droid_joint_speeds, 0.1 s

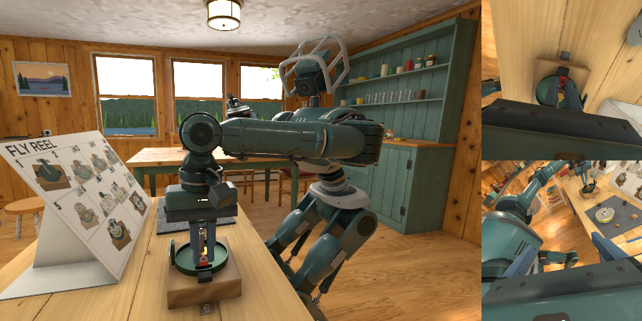R joints 44 44 6 129 -54 93 2, 291 -157 287, -4 90 -43, 97 -7 -23, 110. L joints 93 59 -89 60 -90 94 91, 526 500 75, 0 0 -100, 100 1 0, 13. Torso joints 276. Base. Camera 547 861 305, -23 -96 -18, -97 23 1

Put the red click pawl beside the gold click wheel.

[0.00, 0.00, 0.00, 0.00, 0.00, 0.00, 0.00, 0.00, -0.04, 0.05, 0.03, 0.30, 0.01, -0.05, 0.25, 1.00, 0.000, 0.000, 0.000, 0.00]
